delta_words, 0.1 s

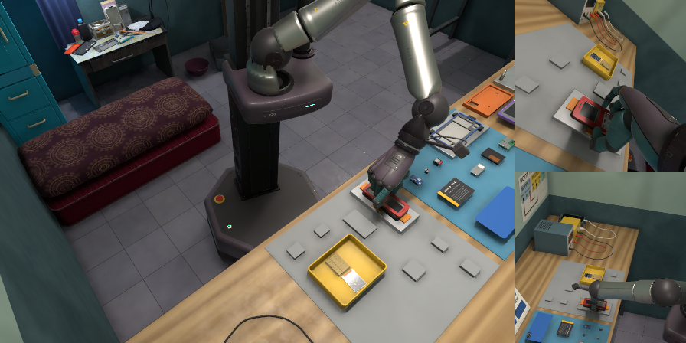R 309 720 525, 4 100 -5, -76 0 -65, 26, tips 15 19 107, 17 75 108, 7 45 63, -11 43 56, -22 42 51. Base. Camera 1550, -1 76 65, 100 2 0

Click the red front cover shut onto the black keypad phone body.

R down 5 tipaway 0 close 15t501517494i502483493m500500501r500500500l501500501 B500500500
